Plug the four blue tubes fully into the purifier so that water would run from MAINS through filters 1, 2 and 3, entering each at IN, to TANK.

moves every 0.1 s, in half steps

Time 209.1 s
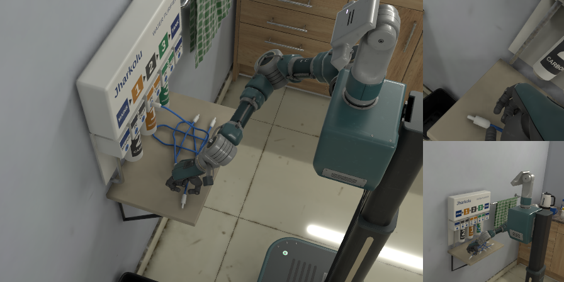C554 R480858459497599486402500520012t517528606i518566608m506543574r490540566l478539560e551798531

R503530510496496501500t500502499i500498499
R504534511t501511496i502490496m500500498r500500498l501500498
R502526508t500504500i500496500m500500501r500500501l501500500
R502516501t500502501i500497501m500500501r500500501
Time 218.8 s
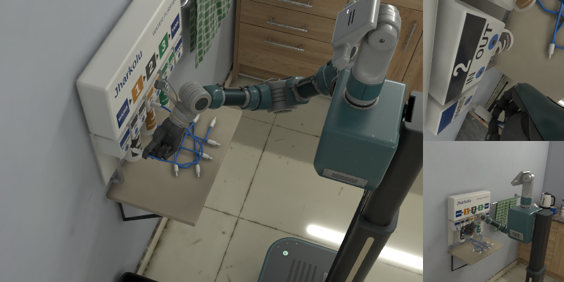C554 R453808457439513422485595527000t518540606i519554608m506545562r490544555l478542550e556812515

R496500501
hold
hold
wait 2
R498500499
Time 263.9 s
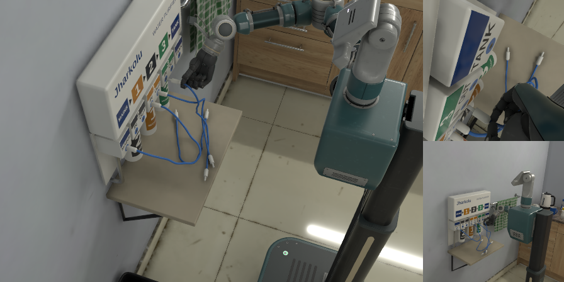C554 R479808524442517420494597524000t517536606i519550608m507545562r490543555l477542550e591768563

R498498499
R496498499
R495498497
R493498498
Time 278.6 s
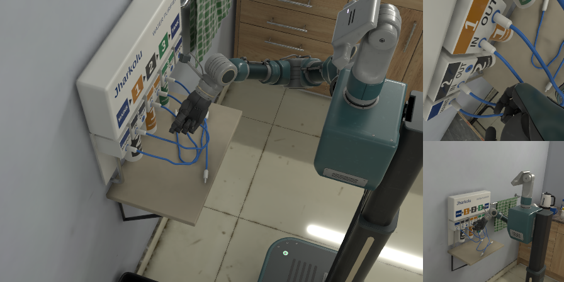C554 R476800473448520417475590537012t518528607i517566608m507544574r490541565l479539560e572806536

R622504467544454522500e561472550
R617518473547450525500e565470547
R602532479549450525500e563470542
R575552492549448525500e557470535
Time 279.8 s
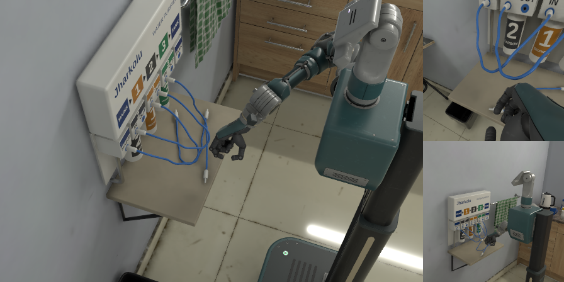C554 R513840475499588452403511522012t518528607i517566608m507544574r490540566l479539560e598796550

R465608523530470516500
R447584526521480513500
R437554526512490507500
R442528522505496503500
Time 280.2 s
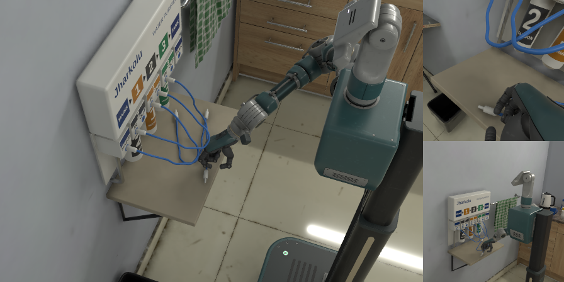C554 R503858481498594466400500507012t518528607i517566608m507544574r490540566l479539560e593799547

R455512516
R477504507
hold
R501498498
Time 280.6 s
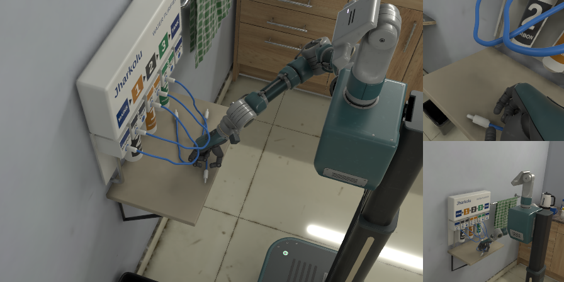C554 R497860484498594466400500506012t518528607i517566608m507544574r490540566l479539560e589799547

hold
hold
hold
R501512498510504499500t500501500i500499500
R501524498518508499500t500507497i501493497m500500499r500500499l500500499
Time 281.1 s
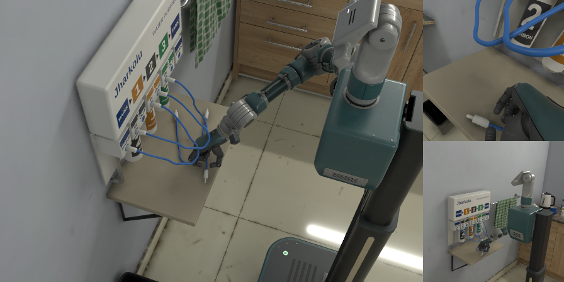C554 R497861484498595468400500508012t518528607i517566608m507544574r490540566l479539560e589800546

R501528498516506499500t500502500i500498500m499500500r500501500l500500501
R502524501t500505498i501495498m500500499r500500499l500500499
R502516501t501513494i502488494m500500497r500500498l500500498
R502508499t500502501i500496501m500500501r500500501l501500500
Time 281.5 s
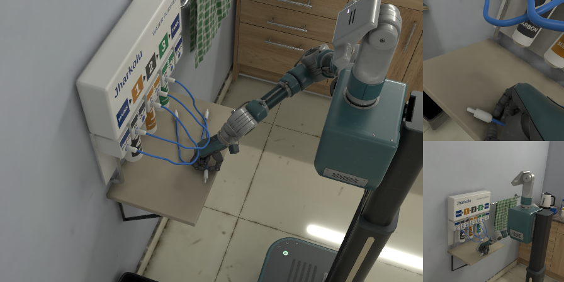C554 R497866485497597475401500510001t518535604i519559605m506544573r490540565l479539559e588804543

Ri500498502r500500501l500500501
Rt500502500i500496500m500500501r500500501l500500501
Rt502514491i503486491m500500497r500500497l500500498
Rt503525483i505478483
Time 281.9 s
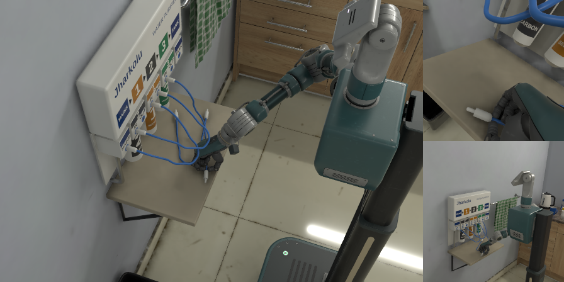C554 R497866485497597475401500510000t518537605i519556606m506543574r490540566l479539559e589804543

Rt500501501i500499501m500500501r500500501l500500501
Rt501510495i502491496m500500501r500501500l500501500
R501494498t502516491i503485492m500500497r500501497l501501498
R501486496t502519488i504483489m500500497r500500497
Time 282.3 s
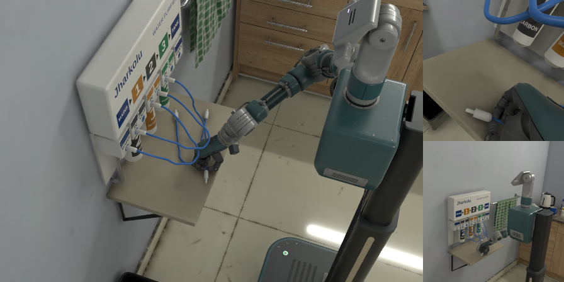C554 R497866485497597475401500510000t518538605i519554606m506544572r490541564l479540558e589804543

R499476496m500500497r500500497
R500470494t502520487i504482488m500500497r500500497l500500498e493486511
R500470494l500500498
R500476494t502521486i504481487m500500497r500500497l500500498
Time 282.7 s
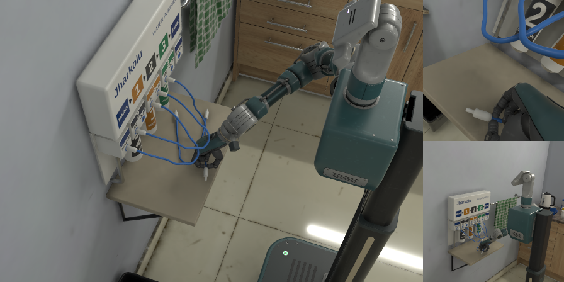C554 R497861484497597475401500510000t518539605i519554606m507544567r490541560l479540555e587802545

R500486494t503522485m500500497r500501497l500501498
R501494496i505480486m500500497l500501498
Rt503523484i505479485l500501498
Ri505479484m500501498r499501499
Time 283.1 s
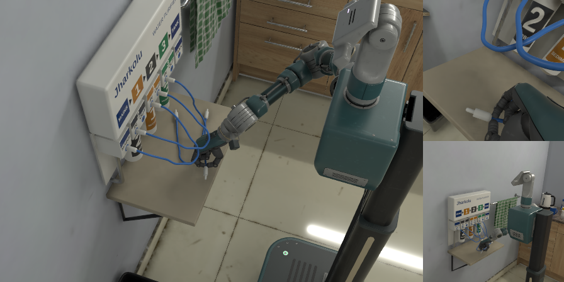C554 R497859483497597475401500510000t518539605i519554607m507544564r490542557l478541552e587801545

R505498496498500501500t503524482i505478483r499501499l500501499
R522490496495506497500
R541480492488514493500t504525481i506477482r500501499
R561462488479524487500
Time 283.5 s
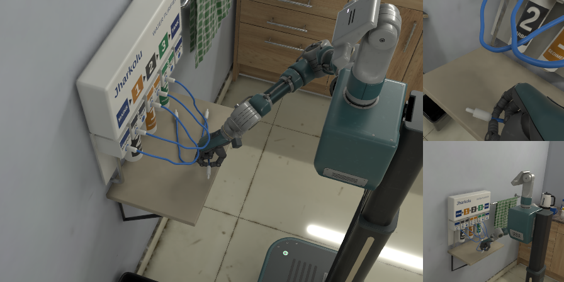C554 R501857483498596471401502515000t518539605i519554607m507545563r490543556l478542551e590801546

R571442487473532485500t504526480i506476481
R557412487469538482500t504527478i506475479
R536392489465540481500t505529475i507473476e516468524
R516384491463540480500
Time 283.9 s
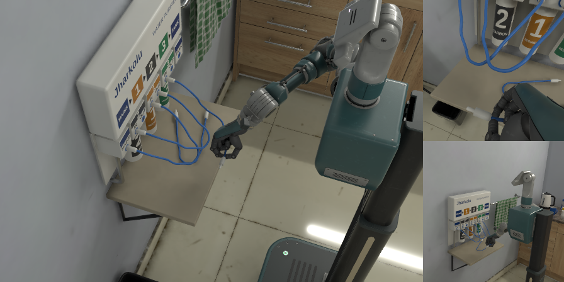C554 R513840480498587451409519537000t518540605i519554606m507545563r490543556l478542551e598797549

R506388492463542480500
R489402491460544479500
R474418491458548477500
R464428492455550476500
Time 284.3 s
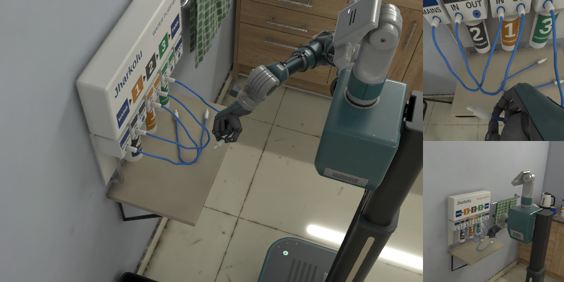C554 R511819478490571430429544555000t518540605i519554606m507545563r490543556l478542551e594795551

R462430493455550476500
R460434493456550478500
R456442494456550478500e460512485
R445462498456550478500
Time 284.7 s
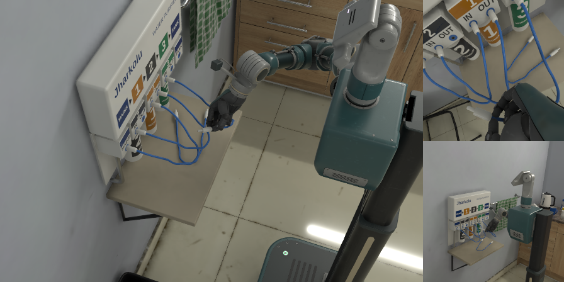C554 R503806476474551418455569557000t518540605i519554606m507545563r490543556l478542551e585798547

R432482502456550478500
R421496503455552476500
R418500504456550478500
R422504505461546481500
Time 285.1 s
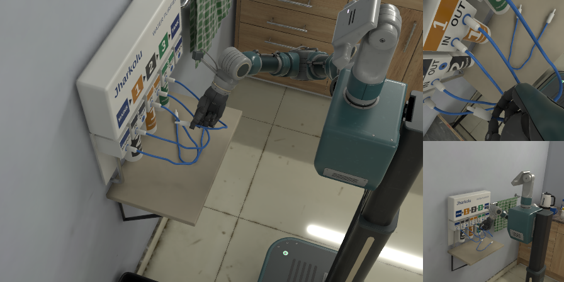C554 R485802477448528419491592538000t518540605i519554606m507545563r490543556l478542551e576804540

R427508508468538485500
R435516512478526490500
R442524516488514493500
R457522515495508497500
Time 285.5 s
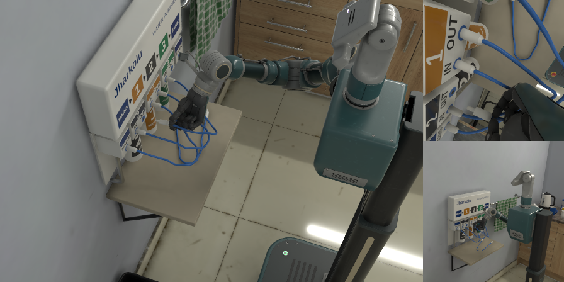C554 R470805481435519427505598521000t518540605i519554606m507545563r490543556l478542551e569808533

R469516509498504499500
R484508503
R496502499500502500500
hold
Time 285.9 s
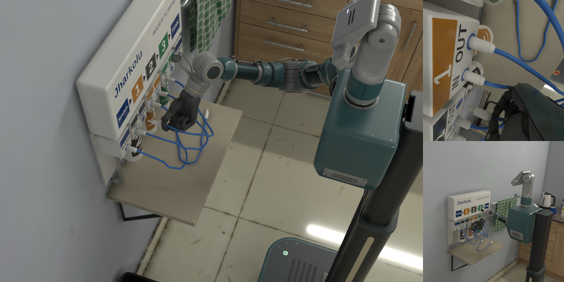C554 R465807482433519428506598520000t518540605i519554606m507545563r490543556l478542551e568808532

hold
hold
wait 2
R495498497501504502500
R489500499501506504500
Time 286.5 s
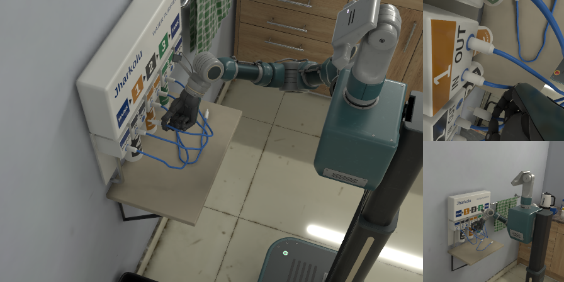C554 R465807483432519429506598520000t518540605i519554606m507545563r490543556l478542551e568808532

R487500500
R488500502502502501500
R488498502
R492498502
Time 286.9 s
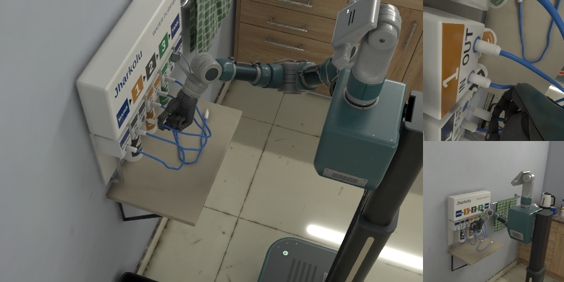C554 R462807483430518431505598521000t518540605i519554606m507545563r490543556l478542551e566808531

R492498502
R492498502500502500500
R489498503501512502500
R483498505502522506500
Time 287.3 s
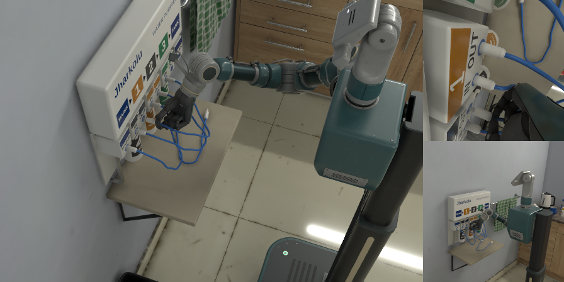C554 R460807484428518433506598520000t518540605i519554606m507545563r490543556l478542551e565808530

R478496509502526506500
R474496512502524506500
R470494518501516504500t505527477i507473478e487510477
R467494523e483506478
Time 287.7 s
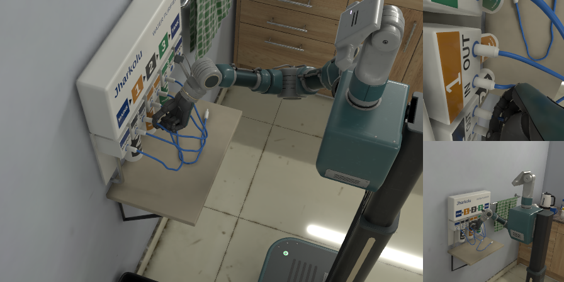C554 R457807485419516444506598520000t518542604i519554605m507545563r490543556l478542551e564810526

R471494521
R473496523503504503500
R484498515e498508486
R494500508e505520474
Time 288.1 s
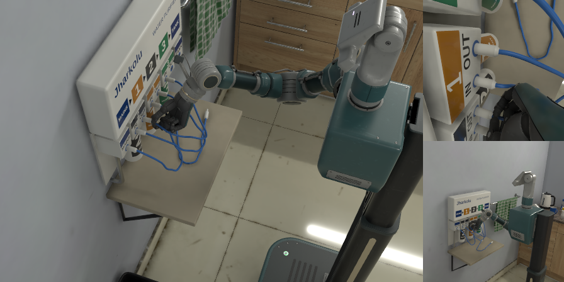C554 R457807485418517445506598520000t518543604i519555605m507545563r490543556l478542551e564812523

R501500504e506520473
R505502503e507514481
R505500503e505508490
R503500503
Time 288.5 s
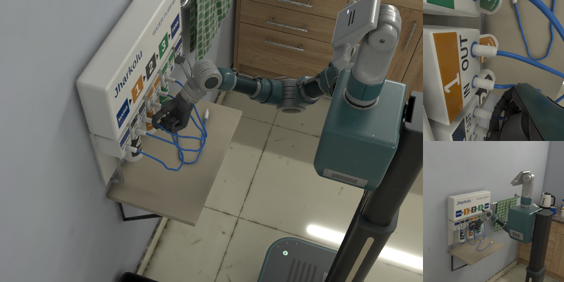C554 R458807485418516446506598520000t518543605i519555606m507545563r490543556l478542551e565816519

Rt505526476i507472477
hold
Rt505526477i507472478
R501500502t504519485i505479486m500500502r500499502l501499501
Rt501502497i501496497m500499507r500499504l501499503
R501500504t500488502i499510501r500497507l501497506
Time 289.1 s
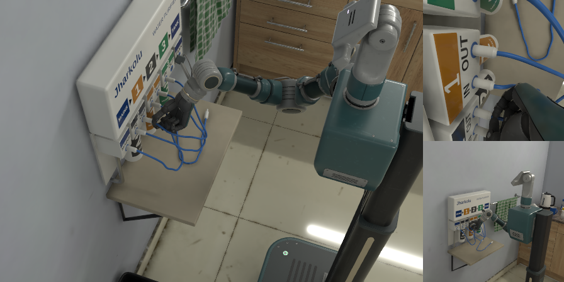C554 R458807485418516445506598521000t518542605i519554606m507544565r490542558l479541552e565816519

Rt499485502i498512501r500498508l501498507
R505498511t500484503i498514502m500500502r500499507
R512498513t500492500i499510501m500500502r500500503l500500502
R521494508t500499499m500500505r500500502l500500501
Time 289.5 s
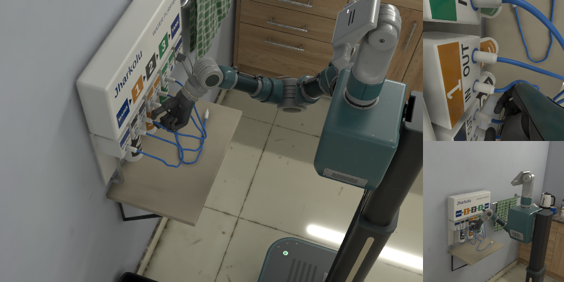C554 R458807487417516446506598521013t517527607i517567608m507544570r490540566l479539559e566815520

R533490505500498500500t500502499
R552476499507492502500
R571466493514484504500t499497500i499503500r500500499
R585462491521474508500r500500499
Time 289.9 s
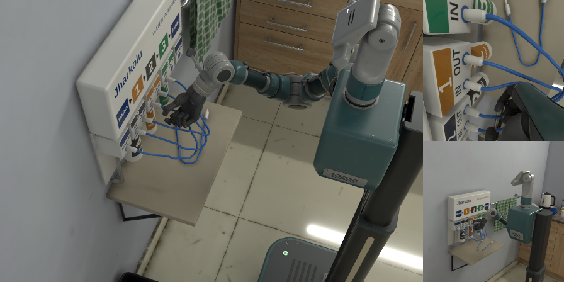C554 R466803488419517443504597524014t517528606i517570608m507544575r490540567l479539560e572815524

R591466497528464510500
R595482517533450513500t500499500i500498500
R595498538538440516500e596452584
R597508550539436517500i500497500
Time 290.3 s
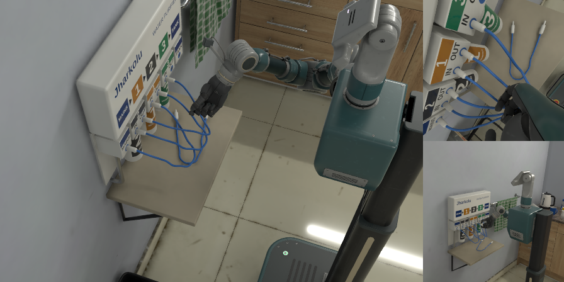C554 R489799490440527424483588545018t517524606i517571608m507544575r490540566l479539559e587809537

R593510551539436517500
R574524551541436519500i500499500
R552540553544438520500
R530560558546440521500
